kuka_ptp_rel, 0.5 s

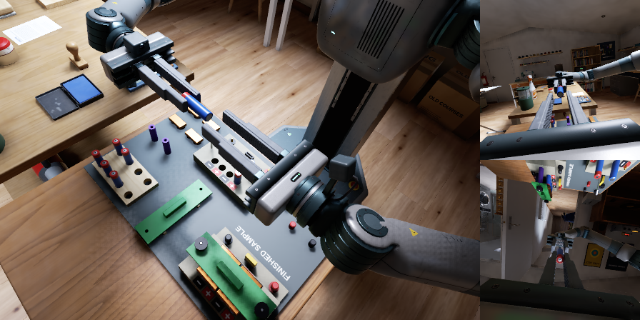R joints 66 45 -63 97 -26 47 -75, 620 -47 309, -4 100 0, -100 -4 0, 17. L joints 66 46 -64 102 -29 38 -72, 617 34 310, 4 -100 0, -100 -4 0, 34. Torso joints 580. Camera 825 264 662, -44 -37 -82, -73 68 8

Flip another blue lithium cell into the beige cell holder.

R: GRIP(0.0)
L: PTP_REL {A1 0.94, A2 -2.65, A3 -1.47, A4 0.19, A5 -1.74, A6 -2.84, A7 1.36}
